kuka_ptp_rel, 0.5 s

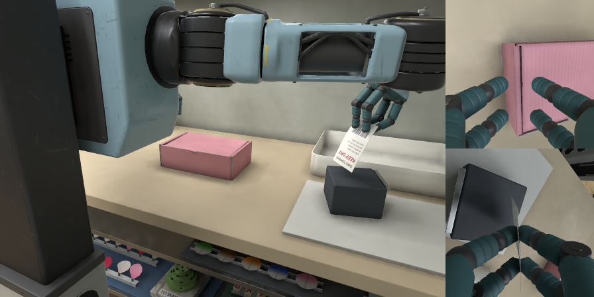R joints 86 77 -80 74 -68 113 58, 399 -452 1051, -29 39 -87, -51 70 49, 0, tips 19 -7 130, 19 5 131, -19 6 132, -19 -5 131. L joints 100 54 -105 107 -77 61 -41, 486 139 999, 11 -37 -92, -3 -93 37, 21, tips 19 19 131, 19 -19 131, -19 -19 131, -19 19 131. Torso joints 727. Base. Camera -339 -450 1223, 85 41 -33, 43 -90 1

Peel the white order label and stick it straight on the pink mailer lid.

R: PTP_REL {A1 22.75, A2 -21.87, A3 -32.31, A4 7.88, A5 3.92, A6 -0.50, A7 -30.63}
L: PTP_REL {A1 0.81, A2 0.09, A3 -0.58, A4 0.37, A5 0.30, A6 -0.13, A7 0.16}
L: GRIP(21.4)
SET_torso({t1 -1.4})
